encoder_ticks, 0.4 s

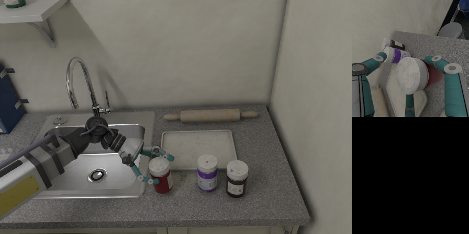R joints 39 29 29 -55 -69 -104, 390 -513 1025, -20 -82 -53, 13 52 -85, 85, tips 0 -64 146, 39 20 147, -38 20 147. Torso joints 676. Camera -250 -620 1717, 80 6 -60, 2 -100 -6
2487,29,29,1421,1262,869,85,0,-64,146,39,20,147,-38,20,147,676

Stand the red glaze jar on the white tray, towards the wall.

2468,55,55,1381,1323,853,70,0,-63,147,26,16,145,-26,16,145,678
